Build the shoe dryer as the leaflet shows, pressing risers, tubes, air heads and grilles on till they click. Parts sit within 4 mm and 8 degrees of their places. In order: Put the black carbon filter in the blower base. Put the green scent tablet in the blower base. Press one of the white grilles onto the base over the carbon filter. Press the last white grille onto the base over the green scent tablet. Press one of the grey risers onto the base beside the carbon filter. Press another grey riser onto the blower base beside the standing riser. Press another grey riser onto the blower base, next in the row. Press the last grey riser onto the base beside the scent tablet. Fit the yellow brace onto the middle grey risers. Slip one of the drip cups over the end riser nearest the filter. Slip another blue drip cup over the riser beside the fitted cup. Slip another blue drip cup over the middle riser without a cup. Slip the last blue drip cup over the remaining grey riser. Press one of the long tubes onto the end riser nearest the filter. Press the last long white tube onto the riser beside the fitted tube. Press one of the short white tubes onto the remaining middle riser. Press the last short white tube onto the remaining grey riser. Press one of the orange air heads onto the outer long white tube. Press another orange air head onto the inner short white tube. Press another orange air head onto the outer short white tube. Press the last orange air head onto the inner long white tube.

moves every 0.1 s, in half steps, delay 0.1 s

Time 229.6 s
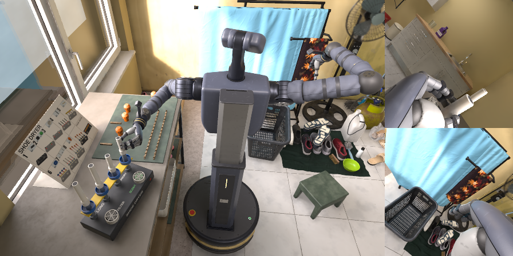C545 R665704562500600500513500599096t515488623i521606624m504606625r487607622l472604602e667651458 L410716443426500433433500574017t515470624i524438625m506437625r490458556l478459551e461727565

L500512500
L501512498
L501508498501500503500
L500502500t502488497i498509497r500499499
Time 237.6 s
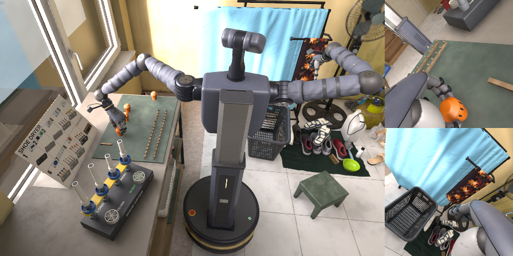C545 R665704562500600500513500599096t515488623i521606624m504606625r487607622l472604602e667651458 L383767518500600500420500561034t515477624i524428625m507428625r490460561l479460555e428681561

L500496500l500500498
L500476500t502480495r500500497l500499498
L499450494501500498500
L496432472504500498500e494466494
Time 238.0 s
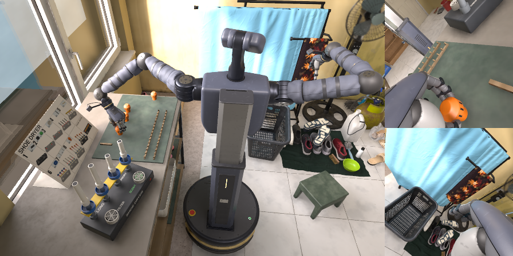C545 R664704562500600500513500599096t515488623i521606624m504606625r487607622l472604602e667651458 L382763518500600500420500561034t515477624i524428625m507428625r491460558l479460553e429680561

L493426446504500498500r499499498l500499499e486462484
L487434426503502495500e476472473
L486444413503502495500e467480463
L485448408503502495500r500498499l500499499
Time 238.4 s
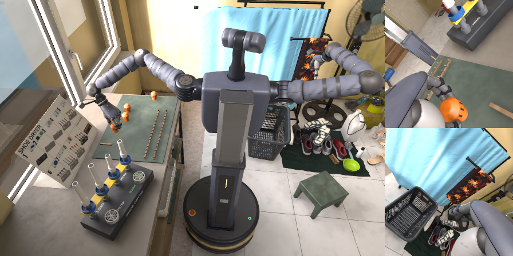C545 R665704562500600500513500599096t515488623i521606624m504606625r487607622l472604602e667651458 L381748505503600503421501561034t515477624i524428625m507428625r490459557l478459552e426673558

L487452407503504495500
L489452408502504497500
L489452408502506497500
L491450409499508497500e468494454
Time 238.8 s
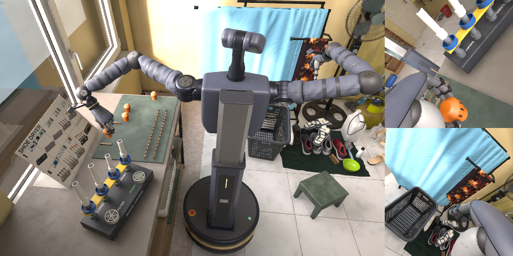C545 R665704562500600500513500599096t515488623i521606624m504606625r487607622l472604602e667651458 L378737485506600505423502563034t515477624i524428625m507428625r490457556l478458551e419672549

L492450410498508499500
L493448409498508499500
L495448410498508499500
L494448411498508499500
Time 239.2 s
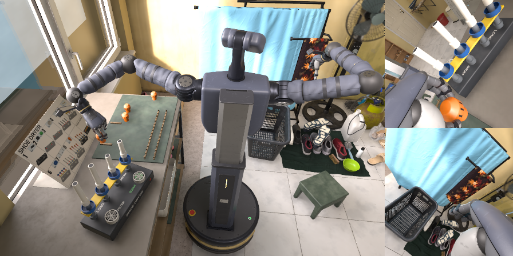C545 R665704562500600500513500599096t515488623i521606624m504606625r487607622l472604602e667651458 L376726465508600504427503568034t515477624i524428625m507428625r490457556l478458551e412671539

L494446411498510499500
L495446410496510500500
L497448411496510500500
L497448411497512501500
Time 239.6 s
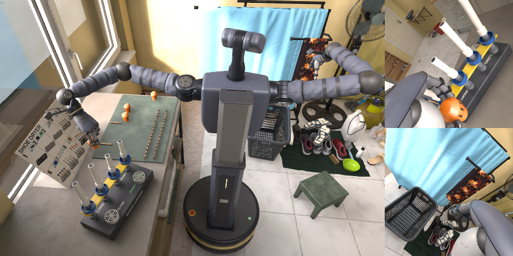C545 R665704562500600500513500599096t515488623i521606624m504606625r487607622l472604602e667651458 L375715446509600502431505573034t515477624i524428625m507428625r490457556l478458551e406675527

L498448409497512501500
L501448408497512501500
L502448409498512503500
L504448411498512503500
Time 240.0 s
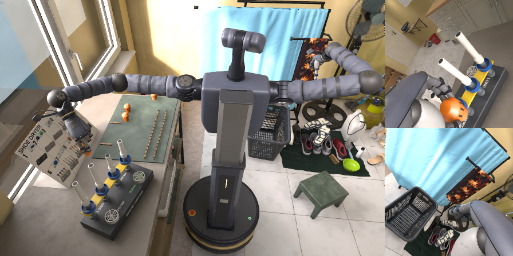C545 R665704562500600500513500599096t515488623i521606624m504606625r487607622l472604602e667651458 L375703426509600500438506578034t516477624i524428625m507428625r490457556l478458551e402679511

L505450409498514503500
L508452408500516504500
L513454407501516506500
L516456406501518506500
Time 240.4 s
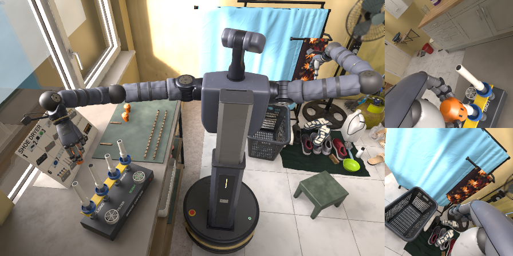C545 R665704562500600500513500599096t515488623i521606624m504606625r487607622l472604602e667651458 L376692406507600499447505585034t516477624i524428625m507428625r490457556l478458551e402682490

L521460407500520507500
L520472411502520508500
L517488423502518508500
L512508446501512506500
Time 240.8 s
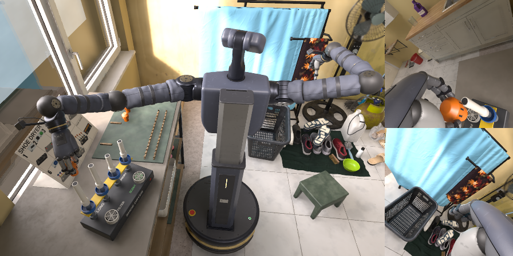C545 R665704562500600500513500599096t515488623i521606624m504606625r487607622l472604602e667651458 L380685387502600500460501591034t516477624i524428625m507428625r490457556l478458551e407677471

L506522471500508504500
L500520488
L498508499
hold
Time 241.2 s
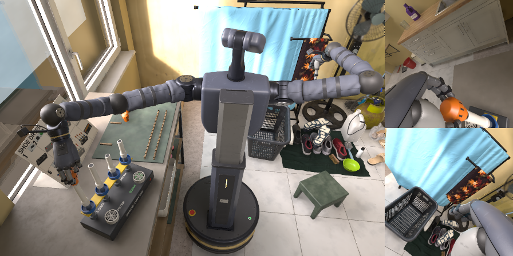C545 R664704562500600500513500599096t515488623i521606624m504606625r487607622l472604602e667651458 L381688381500600500464500593034t516477624i524428625m507428625r490457556l478458551e409677466

hold
hold
hold
L497502501
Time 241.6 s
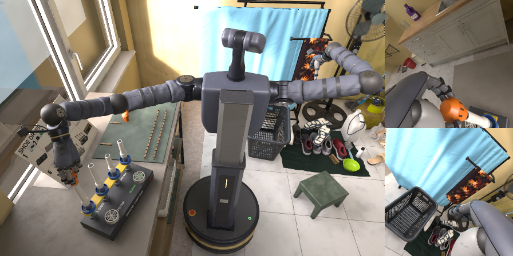C545 R665704562500600500513500599096t515488623i521606624m504606625r487607622l472604602e667651458 L382688381500600500464500593034t516477624i524428625m507428625r490457556l478458551e408677466

L496504502
L496508502
L499510502
L500510500
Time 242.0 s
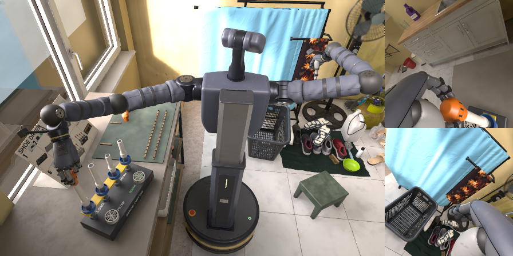C545 R665704562500600500513500599096t515488623i521606624m504606625r487607622l472604602e667651458 L381689381500600500464500593034t516477624i524428625m507428625r490457556l478458551e408678467

L500510500
L500512500
L500512500
L500512500
